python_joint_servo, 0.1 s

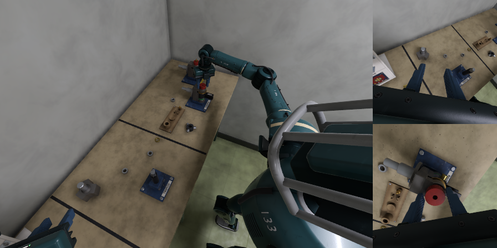R joints 90 78 -83 66 -93 96 46, 424 -609 155, 0 0 -100, -85 -53 0, 46. L joints 105 50 -79 82 -72 70 -15, 587 202 366, 46 -54 -71, -76 -64 -1, 40. Torso joints 434. Base. Camera 287 171 819, 17 -58 -80, -96 -29 0
right.servo_j([1.572, 1.356, -1.454, 1.153, -1.623, 1.678, 0.803])
right.gripper.move(0.046)
left.servo_j([1.835, 0.871, -1.370, 1.433, -1.254, 1.229, -0.258])
left.gripper.move(0.040)
torso.move(0.434)
base.move(0.000, 0.000, 0.000)

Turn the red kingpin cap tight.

right.servo_j([1.579, 1.356, -1.458, 1.153, -1.621, 1.679, 0.323])
left.servo_j([1.825, 0.867, -1.351, 1.430, -1.263, 1.239, -0.256])
torso.move(0.433)
